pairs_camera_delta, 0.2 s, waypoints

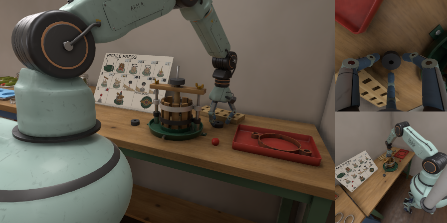R 216 37 947, -2 94 33, -97 -10 21, 58, tips 0 -38 146, 32 19 146, -32 18 147. Base. Camera 366, 2 -95 -32

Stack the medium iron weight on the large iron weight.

position x=+0 y=+9 z=+3 rotation rx=-0.3 ry=-0.1 rz=+0.3 grip=-8 thumb thumb_x=+0 thumb_y=+4 thumb_z=+0 index index_x=-3 index_y=-1 index_z=+0 middle middle_x=+4 middle_y=-2 middle_z=+0 | base forward=+0 left=+0 turn_left=+0.0
